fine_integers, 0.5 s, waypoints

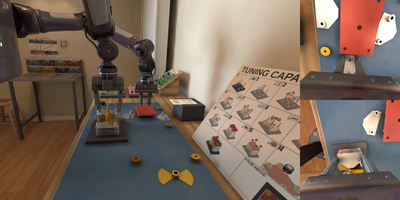R 408 43 934, 0 0 -100, 99 -12 0, 69. L 595 204 877, -1 -1 -100, -99 12 1, 27. Base. Camera 380 -562 1148, 29 91 -29, 96 -29 4
40832,4344,93430,-23436,-20866,8,6907,59518,20419,87692,20725,-23478,13,2656,0,0,0

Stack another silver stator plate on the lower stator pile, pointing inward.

40789,4324,93422,-23434,-20868,34,8207,59521,20407,87719,20718,-23473,13,956,9,-13,-1
